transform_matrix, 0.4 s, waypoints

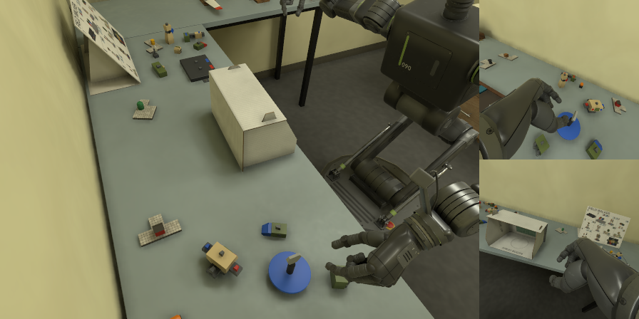R 316 -401 253, 26 37 -89, 95 -24 18, 19, tips 15 23 125, 15 71 126, 6 43 74, -10 40 66, -21 39 60. L 760 332 164, 43 -63 -64, -83 -56 0, 18, tips 15 -24 125, 15 -69 125, 6 -44 74, -10 -40 66, -21 -39 59. Base. Camera 1044 456 714, -34 -57 -74, -86 51 0
right matrix: 0.149 0.954 0.259 0.316 0.897 -0.241 0.372 -0.401 0.417 0.177 -0.892 0.253; gripper: 0.019; thumb: 0.015 0.023 0.125; index: 0.015 0.071 0.126; middle: 0.006 0.043 0.074; ring: -0.010 0.040 0.066; little: -0.021 0.039 0.060
left matrix: 0.363 -0.825 0.433 0.760 -0.532 -0.565 -0.631 0.332 0.765 -0.002 -0.644 0.164; gripper: 0.018; thumb: 0.015 -0.024 0.125; index: 0.015 -0.069 0.125; middle: 0.006 -0.044 0.074; ring: -0.010 -0.040 0.066; little: -0.021 -0.039 0.059
base: 0.000 0.000 0.000

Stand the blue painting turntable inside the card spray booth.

right matrix: 0.148 0.954 0.261 0.316 0.897 -0.241 0.370 -0.402 0.416 0.179 -0.892 0.253; gripper: 0.020; thumb: 0.015 0.023 0.124; index: 0.015 0.072 0.126; middle: 0.006 0.044 0.073; ring: -0.010 0.040 0.065; little: -0.022 0.039 0.058
left matrix: 0.368 -0.822 0.435 0.774 -0.529 -0.570 -0.629 0.321 0.765 0.002 -0.644 0.120; thumb: 0.016 -0.024 0.125; index: 0.015 -0.070 0.126; middle: 0.006 -0.044 0.073
base: 0.001 0.000 0.000
